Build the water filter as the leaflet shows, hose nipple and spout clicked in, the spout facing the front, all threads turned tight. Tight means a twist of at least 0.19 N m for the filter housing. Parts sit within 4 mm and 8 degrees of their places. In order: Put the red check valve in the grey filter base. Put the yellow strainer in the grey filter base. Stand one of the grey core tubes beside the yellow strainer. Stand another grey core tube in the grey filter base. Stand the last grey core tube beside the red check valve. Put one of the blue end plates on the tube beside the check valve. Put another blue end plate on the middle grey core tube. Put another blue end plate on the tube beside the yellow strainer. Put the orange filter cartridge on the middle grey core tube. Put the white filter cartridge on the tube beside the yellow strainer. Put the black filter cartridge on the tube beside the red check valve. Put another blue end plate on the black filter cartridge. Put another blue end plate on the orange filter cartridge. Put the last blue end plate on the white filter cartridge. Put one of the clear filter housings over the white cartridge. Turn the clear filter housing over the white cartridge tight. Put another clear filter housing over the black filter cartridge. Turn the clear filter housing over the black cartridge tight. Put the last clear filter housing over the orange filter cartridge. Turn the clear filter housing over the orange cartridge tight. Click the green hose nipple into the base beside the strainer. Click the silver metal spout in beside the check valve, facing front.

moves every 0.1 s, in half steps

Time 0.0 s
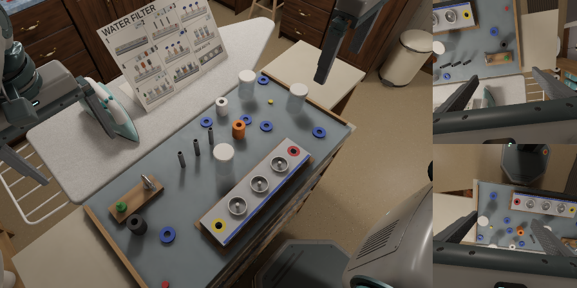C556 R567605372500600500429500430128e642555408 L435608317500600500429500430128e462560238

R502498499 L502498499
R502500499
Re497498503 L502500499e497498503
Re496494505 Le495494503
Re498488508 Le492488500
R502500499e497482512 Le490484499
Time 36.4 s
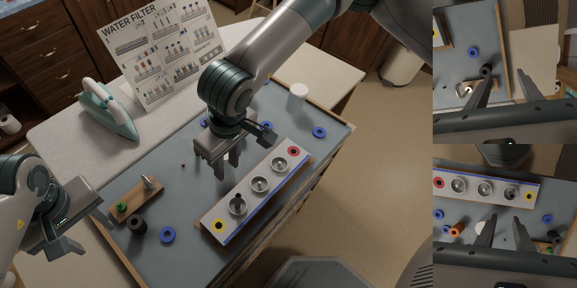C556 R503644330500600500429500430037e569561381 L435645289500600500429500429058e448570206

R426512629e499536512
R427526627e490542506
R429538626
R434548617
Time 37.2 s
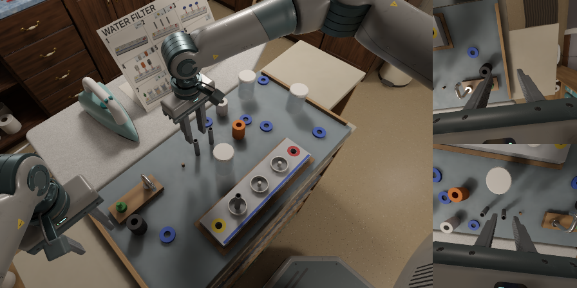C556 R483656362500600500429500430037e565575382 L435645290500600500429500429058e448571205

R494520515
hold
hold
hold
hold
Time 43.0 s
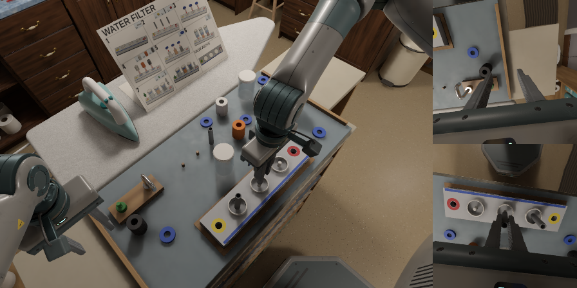C556 R527659332500600500429500430015e581566392 L435645289500600500429500429058e448571205

R504518499
R504520501
R504522501
R504518501
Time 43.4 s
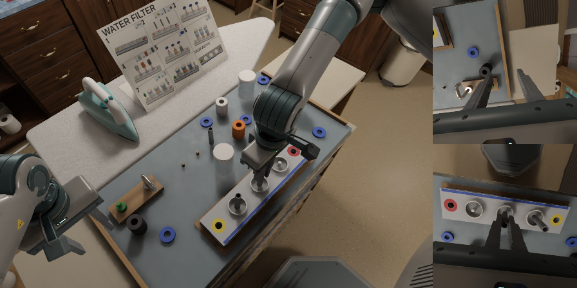C556 R527662332500600500429500430015e581569393 L435645289500600500429500429058e448571205

R502512501
R502506501
hold
hold
R504500501500500500512
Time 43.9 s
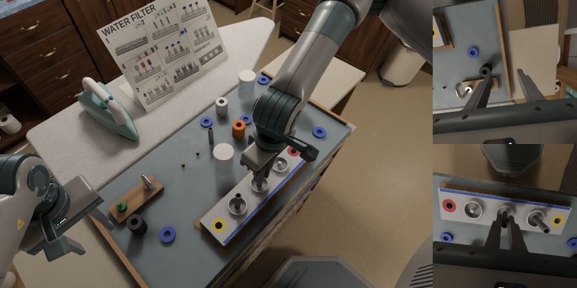C556 R527663332500600500429500430015e580570393 L435645289500600500429500429058e448571205

hold
hold
hold
R502494499
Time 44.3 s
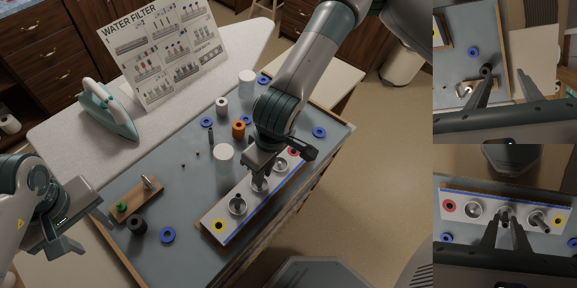C556 R527664332500600500429500430027e581570393 L435645290500600500429500429058e448571206

R502478499
R502454499
R499424504e516452496
R493402510e522440496
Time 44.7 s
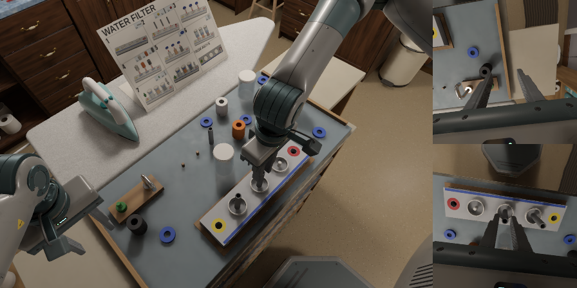C556 R527656332500600500429500430027e582567393 L435645290500600500429500429058e448571205

R473402538e523448498
R451416565500498500509e520468502
R430446593e511494505
R418474608e497516503
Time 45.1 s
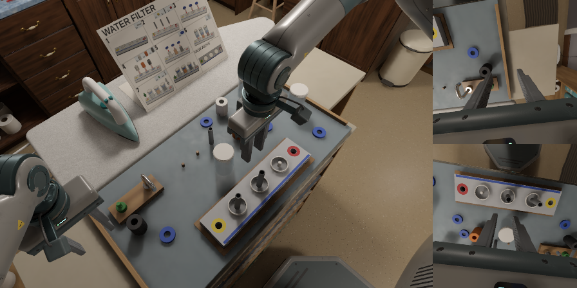C556 R518644342500600500429500429036e585560393 L435645289500600500429500429058e448571205

R414502615e485532502
R414520615e475544499
R414534613e466550495
R417544610e461556491
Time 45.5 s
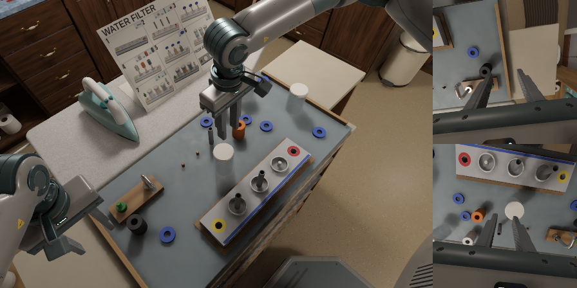C556 R504647360501600499429500429036e582565393 L435645289500600500429500429058e448570205

R427552598e458558488
R439556583e460554487
R457552558
R473544538
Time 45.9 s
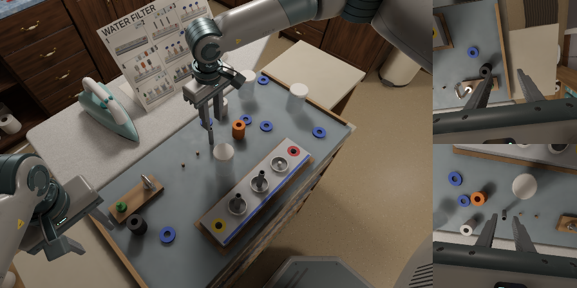C556 R494655372501600499429500429036e577573391 L435645290500600500429500429058e448570205

R486528519
hold
hold
hold
hold
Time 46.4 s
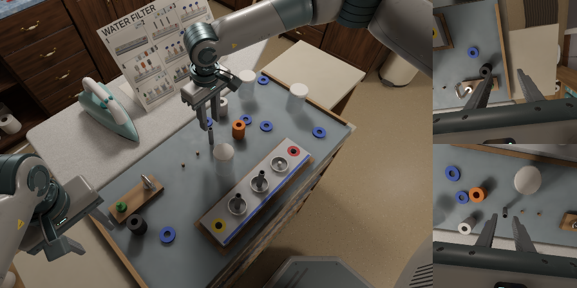C556 R493658374500600500429500429036e575575390 L435645289500600500429500429058e448570205

R504518499
R504538499
R504558499
R502566501
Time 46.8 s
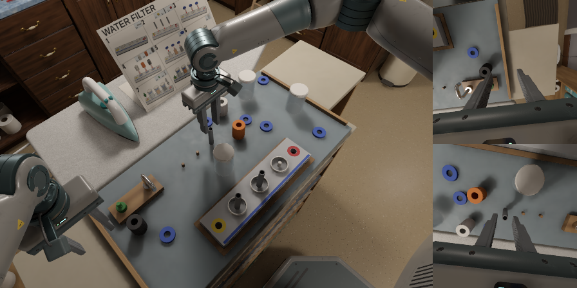C556 R493663374500600500429500429036e575578391 L435645289500600500429500429058e448570205

R502558501
R502546499
R502528499
R502516499
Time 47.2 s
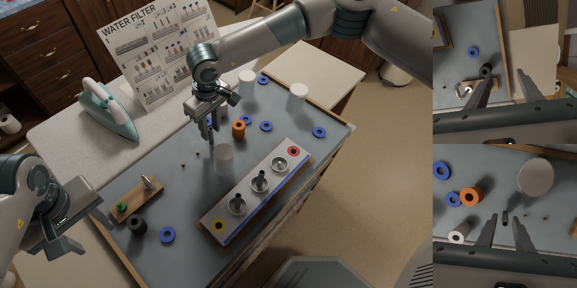C556 R493671374500600500429500429036e574583391 L435645290500600500429500429058e448570205

hold
hold
hold
R504498499500500500474
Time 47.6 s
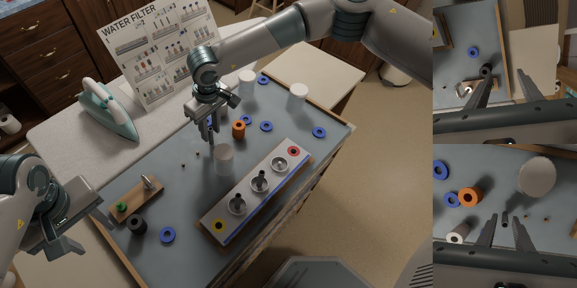C556 R493672374500600500429500429036e574584391 L435645289500600500429500429058e448570205

hold
hold
hold
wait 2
R502482501
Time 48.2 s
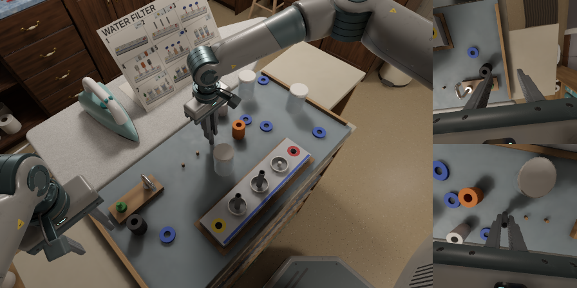C556 R493672374500600500429500429015e574584391 L435645289500600500429500429058e448570205

R502464499
R505434497
R514412494
R543404479e536440514
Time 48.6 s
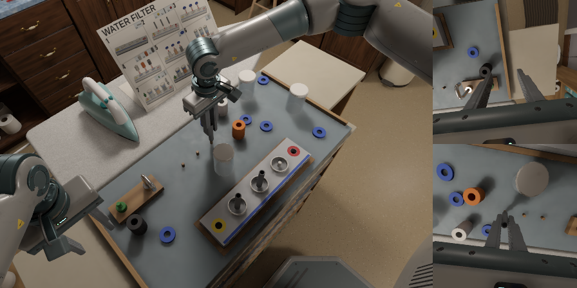C556 R493664373500600500429500429015e575579391 L435645290500600500429500429058e448570205

R577412461e556434524
R607434443e574442533
R625454433e580454535
R635474428e578466532
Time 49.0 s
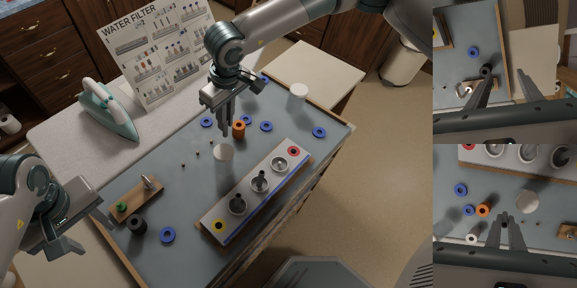C556 R504653368499600501429500429015e586569396 L435645289500600500429500429058e448570205

R637488426e575474529
R637500426e573482529
R637508426e564488524
R625518433e552498521
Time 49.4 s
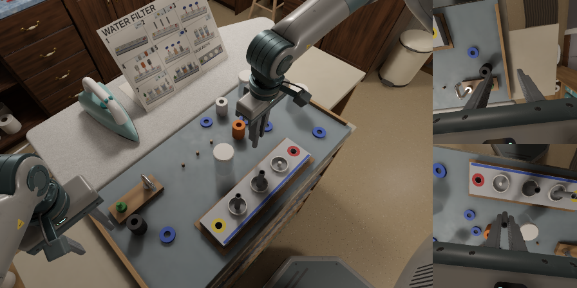C556 R525651357499600501429500429015e597565400 L435645289500600500429500429058e448571205

R608526441e541506518
R580532458e525514513
R551532473
R527522485
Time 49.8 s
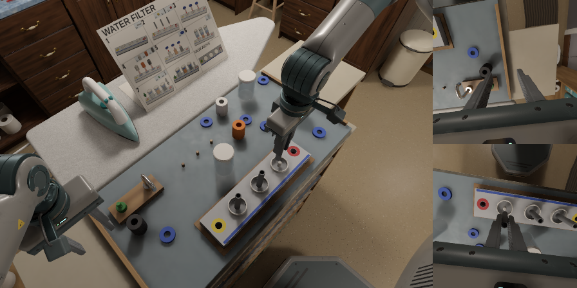C556 R541656348500600500429500429015e603566403 L435645289500600500429500429058e448571205

hold
hold
hold
hold
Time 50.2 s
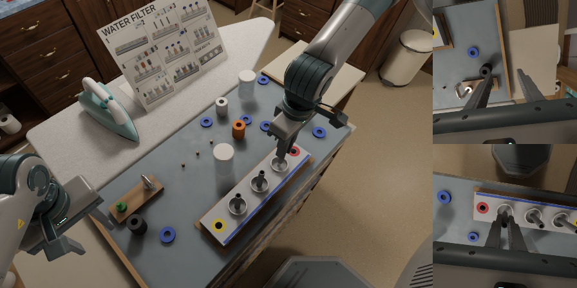C556 R543658347500600500429500429015e602567403 L435645289500600500429500429058e448571205

hold
R504502501
R504504501
R504508501
R502512501
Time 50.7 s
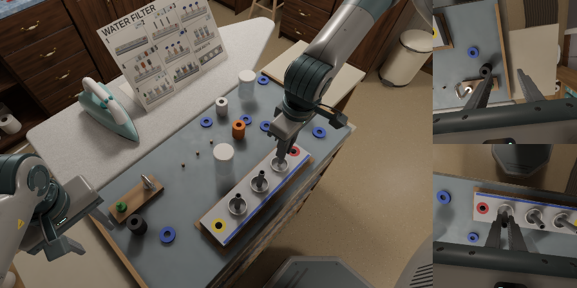C556 R543659347500600500429500429015e603567403 L435645289500600500429500429058e448571205

R502514499
R502518499
R502520499
R502522501
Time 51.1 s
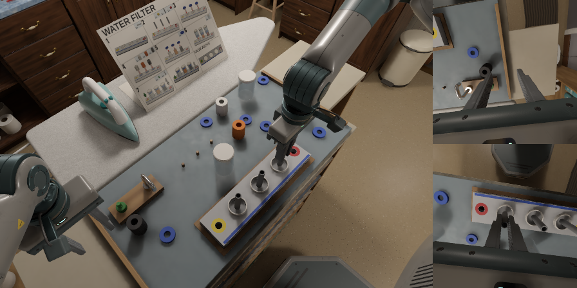C556 R543662347500600500429500429015e602569403 L435645289500600500429500429058e448571205

R502518501
R504512501
hold
R502502499
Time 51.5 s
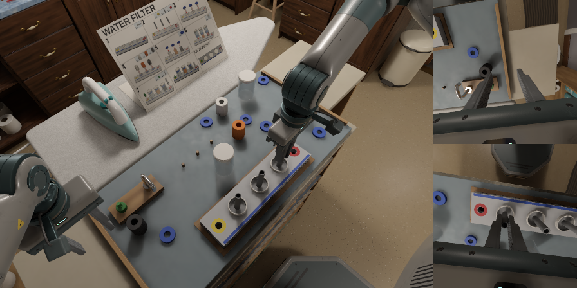C556 R543664347500600500429500429015e601571403 L435645289500600500429500429058e448571205

hold
hold
R502500499500500500512
hold
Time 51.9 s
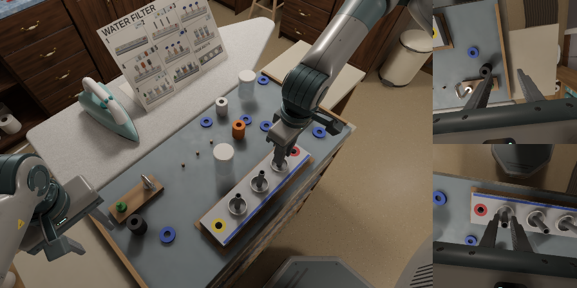C556 R543664347500600500429500429027e601571403 L435645289500600500429500429058e448571205

hold
hold
R504488501
R504468501
R504438501
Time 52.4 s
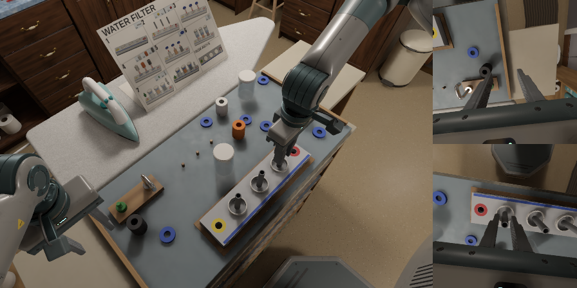C556 R543663347500600500429500429027e602570403 L435645289500600500429500429058e448571205

R506408502e524442494
R526414518e551448504
R556446545e586474518
R586492572500500500531e620508532
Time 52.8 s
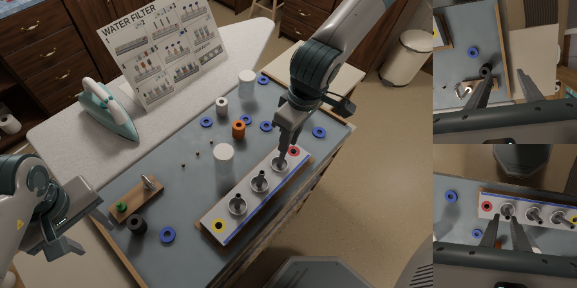C556 R545650350500600500429500429027e608563404 L435645289500600500429500429058e448571205

R604528587e638534534
R609548593e641544529
R608560590
R604566587
